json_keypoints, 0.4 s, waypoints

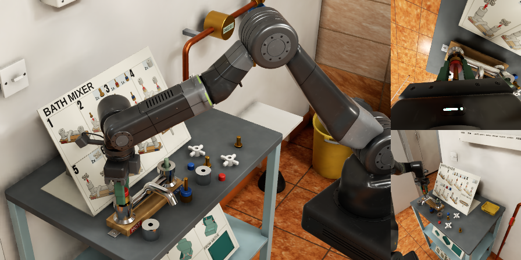R 432 497 98, 0 0 -100, 62 -79 0, 30. Base. Camera -501 1161 1046, 59 -58 -56, -70 -72 0
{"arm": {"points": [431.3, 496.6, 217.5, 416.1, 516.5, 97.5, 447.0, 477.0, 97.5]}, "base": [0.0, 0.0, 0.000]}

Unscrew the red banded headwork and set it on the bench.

{"arm": {"points": [431.9, 496.4, 218.4, 412.5, 521.2, 98.4, 451.5, 471.7, 98.4]}, "base": [-0.4, -0.1, 0.000]}
